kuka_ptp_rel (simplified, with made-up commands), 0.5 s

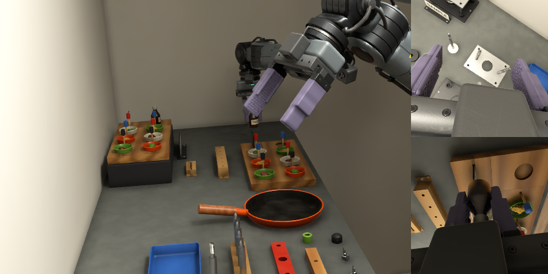R joints 10 13 62 73 6 -96 25, 274 -643 114, 1 14 -99, -100 6 0, 31. L joints -2 1 17 137 4 -90 -2, 462 384 420, 67 22 -71, 31 -95 0, 94. Torso joints 630. Base. Camera 677 1258 673, -12 -95 -30, -99 15 -7

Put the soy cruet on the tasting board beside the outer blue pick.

R: PTP_REL {A1 -9.16, A2 -5.34, A3 3.41, A4 5.69, A5 -21.55, A6 2.82, A7 -30.07}
R: GRIP(26.9)
